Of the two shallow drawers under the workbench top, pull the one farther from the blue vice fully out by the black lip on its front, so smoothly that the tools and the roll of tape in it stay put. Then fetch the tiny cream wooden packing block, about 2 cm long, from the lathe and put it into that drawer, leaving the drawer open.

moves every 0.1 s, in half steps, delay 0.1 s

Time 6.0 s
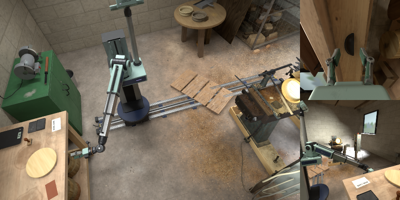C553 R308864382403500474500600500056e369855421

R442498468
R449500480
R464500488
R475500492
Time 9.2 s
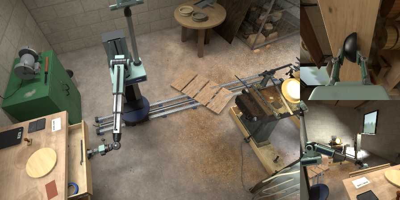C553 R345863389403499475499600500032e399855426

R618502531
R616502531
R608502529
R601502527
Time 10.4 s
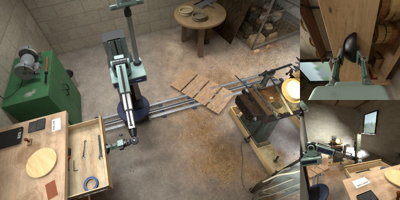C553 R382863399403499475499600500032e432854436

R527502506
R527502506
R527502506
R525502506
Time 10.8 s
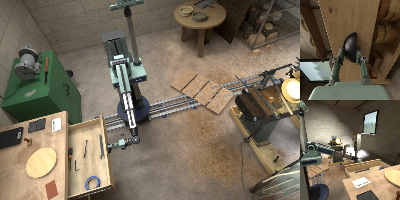C553 R385863400403499475499600500032e435854436

R525502506
R525502506
R525502506
R523502505
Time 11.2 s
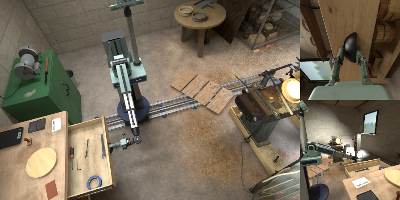C553 R388863400403499475499600500032e438854437

R518502504
hold
hold
R500500500500500500500
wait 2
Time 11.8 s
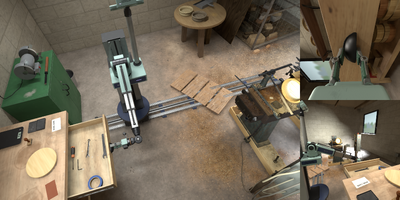C553 R389863401403499475499600500032e439854438

hold
R500500500
hold
hold
hold
R500500500500500500512
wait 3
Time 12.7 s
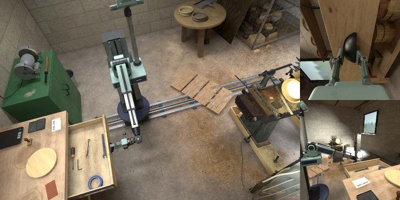C553 R389863401403499475499600500032e439854438

hold
R508500502
R520500504
R539500509
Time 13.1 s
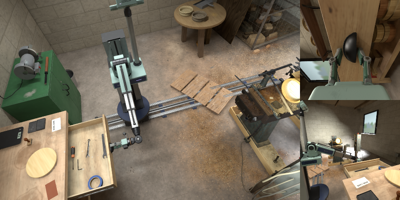C553 R389863401403499475499600500044e439854438

R556500515500500498500
R572498518502498492500
R579494522504498482500
R581488523508500473500
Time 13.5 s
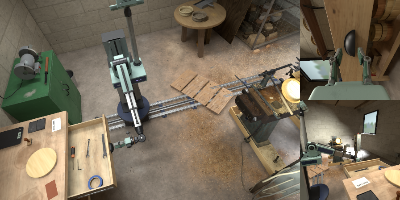C553 R398863403403501474501600500044e445854439

R581486523510500465500
R570486518509500467500
R554488514508500473500
R535492508504500482500
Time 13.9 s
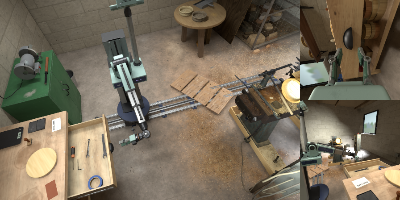C553 R411861406405519475518598505044e455844443

hold
hold
R502500500500500498500
hold
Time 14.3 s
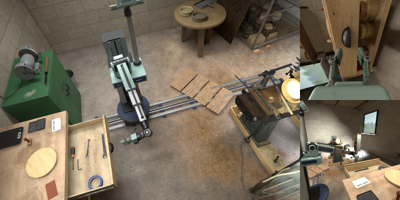C553 R414861407406524475524597506044e458839444

hold
hold
B500503500
B500509500
B500519500
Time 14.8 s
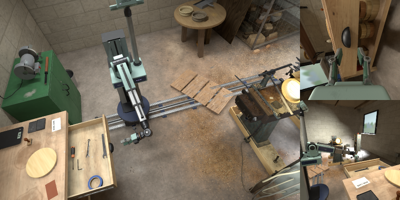C553 R414861407406525475524597506044e459839444

B500529500
B500538500
B500546500
B500553500
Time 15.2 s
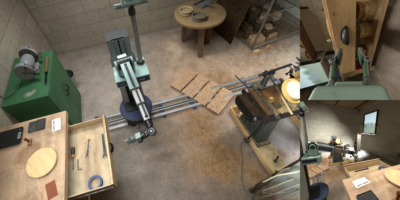C553 R424861410406525475524597506044e469839446

B500560500
B500565500
B500569500
B499571500
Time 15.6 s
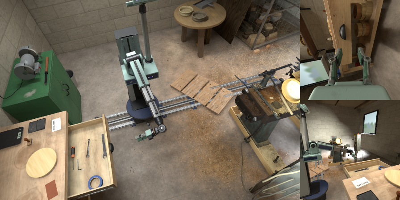C553 R448861416406525475524597506044e492839453

B499573500
B500573500
B500571500
B500568500
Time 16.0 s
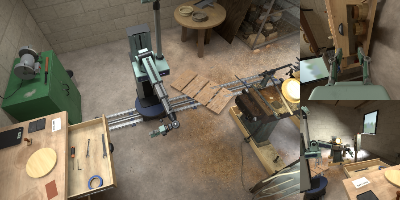C553 R477861424406525475524597506044e521839460

B500565500
B500560500
B500553500
B500545500
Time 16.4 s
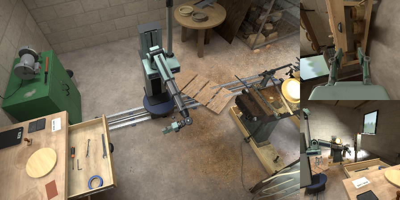C553 R503861431406525475524597506044e547839467

B500537500
B500529500
B500520500
B500510500
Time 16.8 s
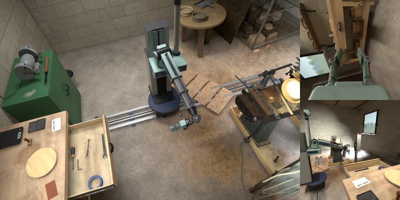C553 R519861435406525475524597506044e563839471

R498500500
hold
hold
hold
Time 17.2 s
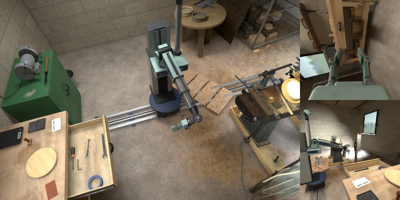C553 R521861436406525475524597506044e565839472

R507500504500498498500
R519500506503496497500
R540498513505494495500
R561498522508490492500
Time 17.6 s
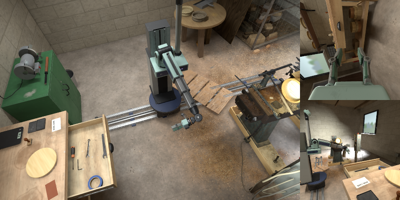C553 R522861436407526474525597507044e566839473

R587498530511486486500
R610498539514482483500
R629498546517478479500
R638496550517478479500
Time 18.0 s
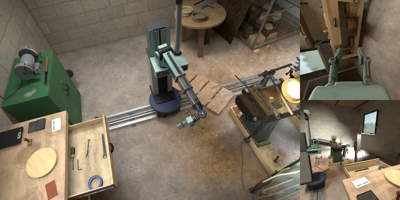C553 R536860441411534469531594515044e574835479

R644496551517476477500
R646496552519476478500
R648496552520476476500
R648496552520476476500
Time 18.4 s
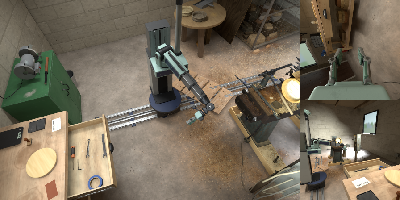C553 R558860449420547462538588528044e588828489

R648496554520476476500
R648496554519474478500
R648496552519474478500
R648496552517474477497
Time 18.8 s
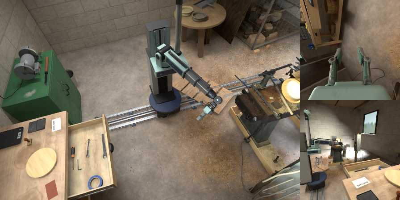C553 R582859457432561458544579543044e602821499

R648496552518476475500
R648496552520476476500
R648496552520476476500
R648496552520476476500
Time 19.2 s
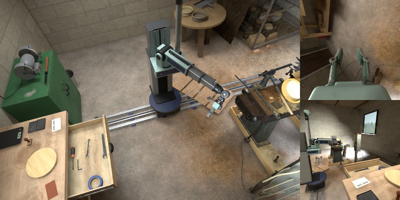C553 R605858465447572456547568556041e616814507

R648496554520476476500
R648496554520476476500
R650496555519474478500
R650496553519474478500
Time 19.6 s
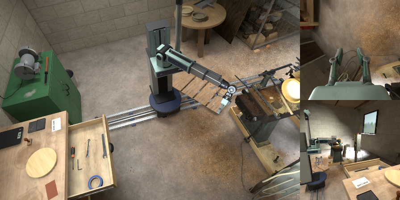C553 R628857474462583458546556569041e629809512

R650496553517474477500
R650494553518476475500
R648494554520476476500
R648494554520476476500
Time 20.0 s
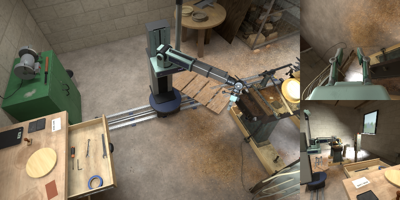C553 R649857481476589462542545579041e642804517

R648494554520476476500
R648494554520476476500
R648494554520476476500
R649494557520474476497
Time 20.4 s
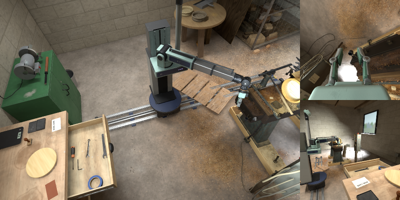C553 R675856490494595471536529589041e655801520

R649494557517474477500
R649494557517474477500
R648496554520476476500
R648498554520476476500
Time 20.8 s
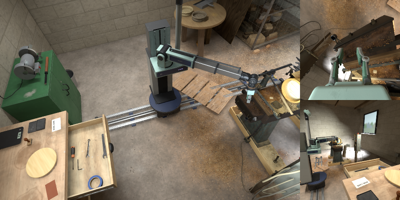C553 R698855499509598480526517595038e669799522

R648502552520476476500
R648504552517476477500
R649510550515480481500
R649514550511486486500
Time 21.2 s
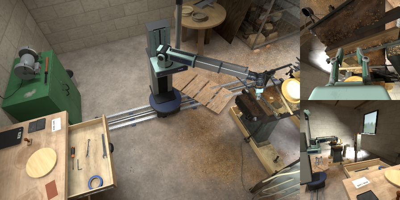C553 R721855507523597493514504599038e684799522

R644520545
R636522541
R617524535
R598522528
